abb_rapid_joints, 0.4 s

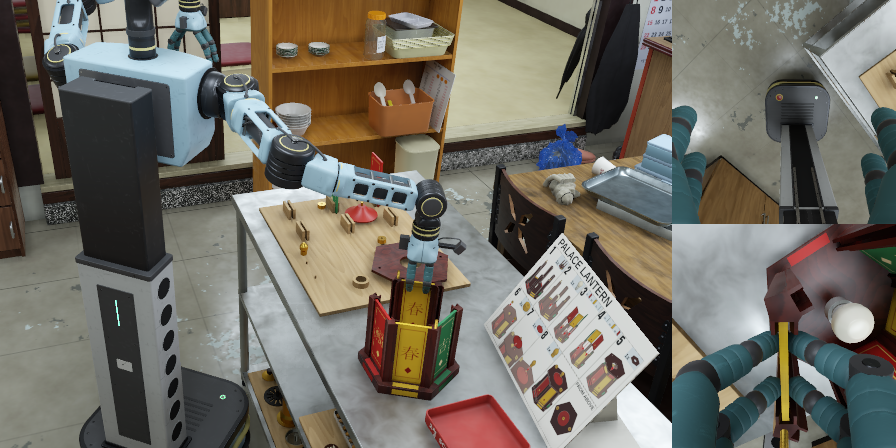R joints 99 138 -106 68 -93 79 -79, -35 -727 174, -1 1 -100, -99 -17 1, 1, tips 19 -9 131, 19 9 131, -19 9 131, -19 -8 131. L joints 118 31 -95 96 -65 97 -25, 440 92 442, 0 0 -100, 0 -100 0, 112, tips 19 66 131, 19 -66 131, -19 -66 131, -19 66 131. Torso joints 809. Base. Camera -1367 -952 1126, 82 26 -52, 33 -94 5
T_ROB_R: MoveAbsJ [99.5,138.3,-106.2,67.6,-93.2,78.6,-78.8], vmax, fine, tool0;
T_ROB_R: g_MoveTo 1.2;
T_ROB_R: Set_thumb [18.7,-8.7,130.5];
T_ROB_R: Set_index [18.6,8.7,130.8];
T_ROB_R: Set_middle [-18.6,9.2,130.9];
T_ROB_R: Set_ring [-18.6,-8.1,130.9];
T_ROB_L: MoveAbsJ [118.4,31.5,-95.3,96.1,-64.8,97.0,-25.0], vmax, fine, tool0;
T_ROB_L: g_MoveTo 111.7;
T_ROB_L: Set_thumb [18.6,66.1,131.0];
T_ROB_L: Set_index [18.6,-66.1,131.1];
T_ROB_L: Set_middle [-18.6,-66.1,131.0];
T_ROB_L: Set_ring [-18.6,66.1,131.0];
Set_torso [809.5];
Set_base [0.0,0.0,0.0];

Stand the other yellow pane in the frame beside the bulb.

T_ROB_R: MoveAbsJ [99.5,138.3,-106.3,67.6,-93.2,78.5,-78.8], vmax, fine, tool0;
T_ROB_R: g_MoveTo 11.4;
T_ROB_R: Set_thumb [18.7,-13.9,130.5];
T_ROB_R: Set_index [18.6,14.7,130.8];
T_ROB_R: Set_middle [-18.6,14.2,130.8];
T_ROB_R: Set_ring [-18.6,-14.1,130.8];
Set_base [-0.1,0.0,0.0];
